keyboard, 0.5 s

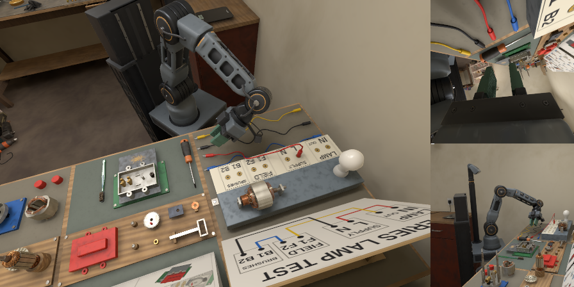R -37 535 399, -70 69 -17, 7 -17 -98, 28. Base. Camera 643, -6 82 57, 100 8 0

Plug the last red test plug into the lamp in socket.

> a18 f41 s1 i7 q1 j5
